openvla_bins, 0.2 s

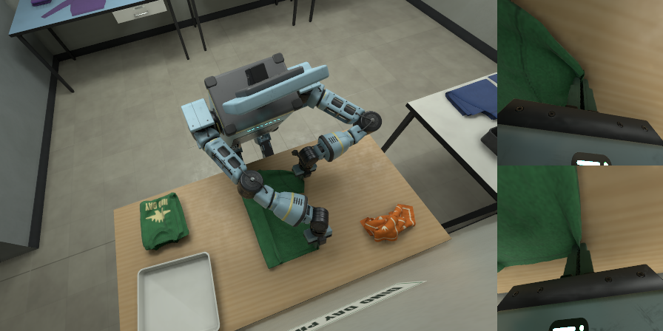R 311 364 1051, 14 72 67, 95 -30 12, 3. L 281 62 1225, 3 50 86, 95 -30 13, 3. Base. Camera 1131, -7 -49 -87

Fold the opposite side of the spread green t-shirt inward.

124 130 127 128 128 128 13 124 129 128 127 127 129 12 128 128 128
